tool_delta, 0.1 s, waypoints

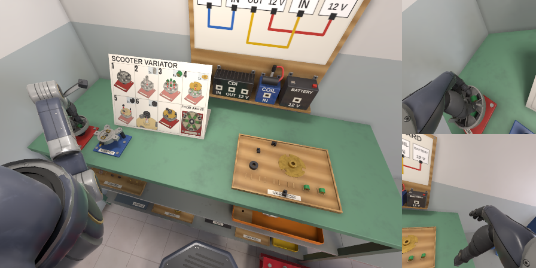R 484 292 89, 0 87 49, 69 -36 63, 96, tips 15 -12 123, 21 106 124, 4 106 125, -13 107 122, -28 104 102. L -512 539 509, 4 100 4, 73 0 -69, 11, tips 15 -29 124, 15 -65 126, 7 -43 68, -10 -41 61, -22 -40 56. Base. Head 18 52. Camera 1423, 0 78 62, 100 0 0

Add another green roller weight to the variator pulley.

R500500500 L515515481500500500501t500500500i500500500m500500502r500500501l500500501 B500500500 E500500
